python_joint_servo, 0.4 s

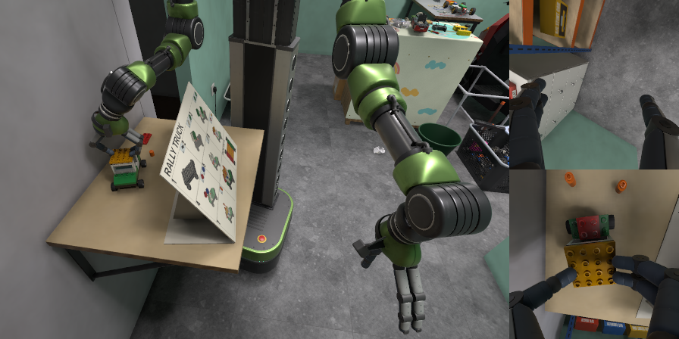R joints -4 -8 98 -37 -74 -111, 446 -262 101, -1 -1 -100, -50 87 -1, 44, tips 0 -31 129, 12 30 131, -12 30 131. L joints 28 38 44 0 -101 0, 618 500 140, 31 16 -94, -83 -43 -34, 126, tips 0 75 145, 12 -74 147, -12 -74 147. Torso joints 835. Base. Camera 921 316 662, -69 -22 -69, -34 94 4
right.servo_j([-0.065, -0.133, 1.713, -0.653, -1.294, -1.939])
right.gripper.move(0.044)
right.move_thumb(0.000, -0.031, 0.129)
right.move_index(0.012, 0.030, 0.131)
right.move_middle(-0.012, 0.030, 0.131)
left.servo_j([0.481, 0.658, 0.765, 0.001, -1.767, -0.002])
left.gripper.move(0.126)
left.move_thumb(0.000, 0.075, 0.145)
left.move_index(0.012, -0.074, 0.147)
left.move_middle(-0.012, -0.074, 0.147)
torso.move(0.835)
base.move(0.000, 0.000, 0.000)

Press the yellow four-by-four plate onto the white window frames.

right.servo_j([-0.063, -0.128, 1.672, -0.654, -1.271, -1.924])
right.gripper.move(0.029)
right.move_thumb(0.000, -0.026, 0.127)
right.move_index(0.012, 0.028, 0.130)
right.move_middle(-0.012, 0.026, 0.129)
left.servo_j([0.479, 0.662, 0.758, 0.001, -1.764, -0.001])
